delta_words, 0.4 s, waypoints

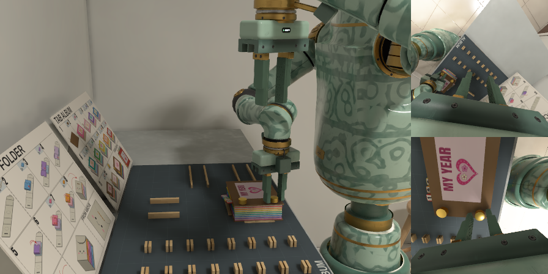R 173 415 948, 0 100 0, 93 0 37, 29. L 109 113 662, -1 100 1, -81 0 -58, 34. Base. Camera 1266, 0 26 96, 100 0 0

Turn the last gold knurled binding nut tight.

R right 1 cw 31 close 9 B500500500
